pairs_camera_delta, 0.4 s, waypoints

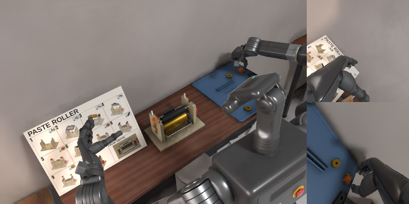R 476 -210 1485, 43 46 77, -58 -51 63, 38, tips 15 20 124, 21 73 126, 3 74 126, -12 74 122, -28 76 109. L -157 81 870, 51 -68 53, 85 31 -42, 96, tips 15 12 123, 21 -106 124, 4 -106 125, -13 -107 122, -28 -104 102. Base. Camera 1002, -11 -71 -69

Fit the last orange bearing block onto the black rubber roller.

R: position x=+8 y=-3 z=+8 rotation rx=+0.3 ry=+0.5 rz=+0.3 grip=-1 thumb thumb_x=-1 thumb_y=+0 thumb_z=+0 index index_x=+0 index_y=+0 index_z=+0 middle middle_x=+0 middle_y=+0 middle_z=+0 ring ring_x=+0 ring_y=+0 ring_z=+0 little little_x=+1 little_y=+0 little_z=+0 | L: position x=-1 y=+1 z=+0 rotation rx=+0.1 ry=+0.0 rz=+0.0 | base forward=+0 left=+0 turn_left=+0.0
